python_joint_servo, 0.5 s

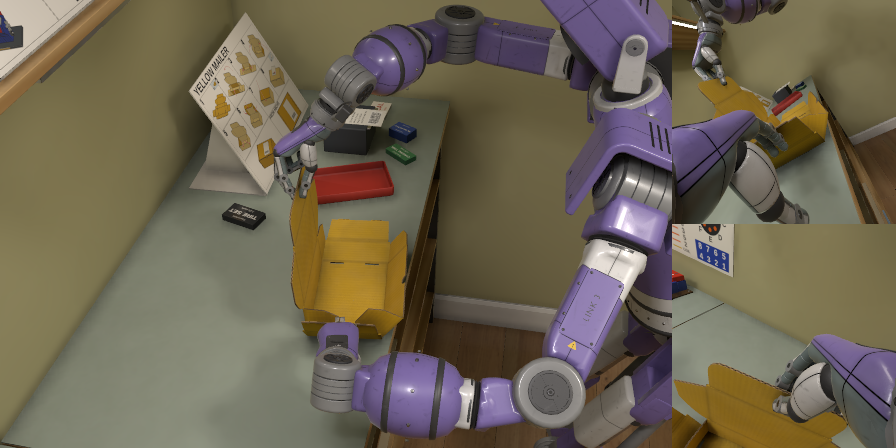R joints 115 18 -89 81 70 -63 67, 601 57 1070, -9 26 -96, 99 11 -6, 0, tips 15 40 124, 24 53 125, 6 53 125, -10 44 56. L joints 43 51 -13 77 110 -81 -82, 463 295 901, 8 -36 -93, -22 90 -37, 75, tips 15 -2 124, 24 -91 126, 6 -92 126, -10 -40 66. Torso joints 462. Base. Camera 230 1201 1921, 20 -76 -61, -97 -23 -4
right.servo_j([2.009, 0.316, -1.547, 1.413, 1.217, -1.107, 1.171])
right.gripper.move(0.000)
right.move_thumb(0.015, 0.040, 0.124)
right.move_index(0.024, 0.053, 0.125)
right.move_middle(0.006, 0.053, 0.125)
right.move_ring(-0.010, 0.044, 0.056)
left.servo_j([0.743, 0.889, -0.226, 1.350, 1.914, -1.419, -1.424])
left.gripper.move(0.075)
left.move_thumb(0.015, -0.002, 0.124)
left.move_index(0.024, -0.091, 0.126)
left.move_middle(0.006, -0.092, 0.126)
left.move_ring(-0.010, -0.040, 0.066)
torso.move(0.462)
base.move(0.000, 0.000, 0.000)

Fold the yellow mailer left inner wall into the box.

right.servo_j([2.003, 0.312, -1.551, 1.409, 1.218, -1.107, 1.169])
right.move_thumb(0.019, 0.063, 0.114)
right.move_index(0.021, 0.041, 0.120)
right.move_middle(0.005, 0.042, 0.119)
left.servo_j([0.722, 0.944, -0.269, 1.685, 1.800, -1.204, -1.030])
left.move_index(0.024, -0.092, 0.126)
left.move_middle(0.006, -0.093, 0.125)
